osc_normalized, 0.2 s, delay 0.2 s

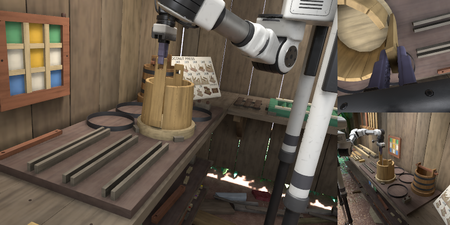R 606 -53 321, 0 6 -100, 6 100 6, 12. Base. Camera 277 889 430, 28 -92 -29, -94 -32 10

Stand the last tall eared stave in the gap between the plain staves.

[0.001, -0.027, -0.011, 0.000, 0.000, 0.000, 1.00, 0.000, 0.000, 0.000]
